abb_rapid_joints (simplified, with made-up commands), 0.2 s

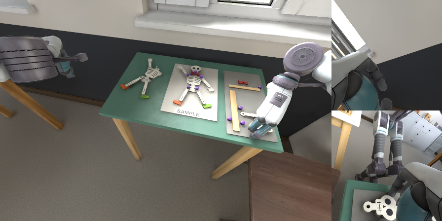R joints 113 73 -89 115 118 -89 -102, 512 -336 12, -1 -1 -100, -78 63 0, 33, tips 23 21 140, 23 95 141, 8 54 92. L joints 146 73 -118 135 25 -86 99, 688 382 149, 36 22 -91, -79 -45 -42, 8, tips 25 -38 133, 26 -79 136, 9 -54 93. Torso joints 277. Base. Camera 251 2 476, 59 1 -81, 2 -100 0
T_ROB_R: MoveAbsJ [113.4,72.8,-89.0,114.6,118.2,-88.6,-101.6], v10, fine, tool0;
T_ROB_R: g_MoveTo 33.2;
T_ROB_R: Set_thumb [23.2,21.0,139.7];
T_ROB_R: Set_index [23.2,94.8,141.2];
T_ROB_R: Set_middle [8.3,54.4,92.3];
T_ROB_L: MoveAbsJ [145.5,73.3,-117.9,135.2,25.0,-86.2,99.4], v10, fine, tool0;
T_ROB_L: g_MoveTo 8.3;
T_ROB_L: Set_thumb [24.6,-37.8,133.4];
T_ROB_L: Set_index [26.4,-78.9,135.7];
T_ROB_L: Set_middle [8.8,-54.2,92.7];
Set_torso [277.1];
Set_base [0.0,0.0,0.0];

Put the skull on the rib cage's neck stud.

T_ROB_R: MoveAbsJ [113.1,72.7,-89.1,114.3,118.0,-88.3,-101.8], v10, fine, tool0;
T_ROB_R: g_MoveTo 30.4;
T_ROB_R: Set_thumb [23.2,24.0,138.7];
T_ROB_R: Set_index [23.2,91.8,140.2];
T_ROB_R: Set_middle [8.3,54.4,91.3];
T_ROB_L: MoveAbsJ [145.5,73.2,-117.9,135.1,25.0,-86.2,99.4], v10, fine, tool0;
T_ROB_L: g_MoveTo 8.7;
T_ROB_L: Set_thumb [24.6,-37.9,133.4];
T_ROB_L: Set_middle [8.8,-54.2,92.8];
Set_base [-0.1,0.1,0.0];
